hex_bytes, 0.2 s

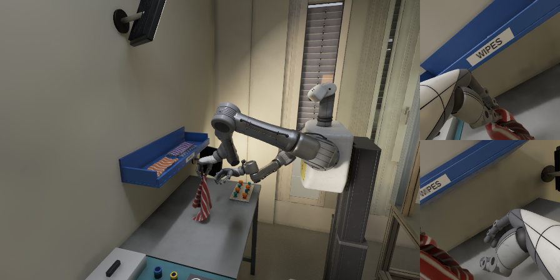R 50 663 1360, -67 44 -60, -66 0 75, 28, tips 15 29 134, 25 72 135, 6 73 135, -12 73 131. L -50 571 1246, -21 98 4, 96 21 -16, 0, tips 16 -38 136, 26 -52 135, 6 -54 137, -11 -51 131. Base. Camera 831, 0 28 96, 100 1 0

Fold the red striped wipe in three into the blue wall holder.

7F07F58257D7820804BBF8008008008008008008008008008008008007F47F87B27FF7C26E7FFF800800800800800800800800800800800800800800800
